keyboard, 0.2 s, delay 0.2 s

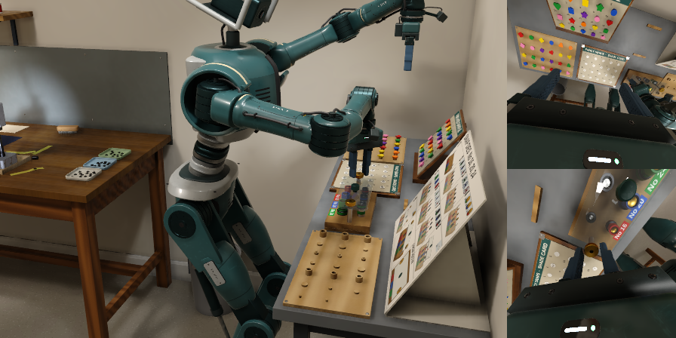R 289 575 1481, -1 100 -1, -91 -1 -41, 31. L 455 312 1693, 0 100 0, -26 0 -97, 110. Base. Camera 655, 0 36 93, 100 1 0

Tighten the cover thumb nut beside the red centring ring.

R> q22
